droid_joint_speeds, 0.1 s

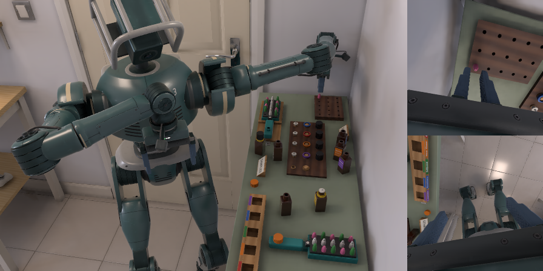R joints 108 12 -78 112 -68 97 -76, 288 20 242, 0 0 -100, 0 -100 0, 110. L joints 146 80 53 68 75 75 96, -185 702 65, -1 0 -100, 91 -42 -1, 19. Torso joints 372. Base. Camera 1098 -28 952, -78 14 -61, 23 97 -7

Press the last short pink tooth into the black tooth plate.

[0.00, 0.01, 0.00, 0.00, 0.00, 0.00, -0.01, 0.00, 0.04, 0.04, 0.14, 0.02, -0.05, -0.19, 0.00, 0.83, 0.000, 0.000, 0.000, 0.00]
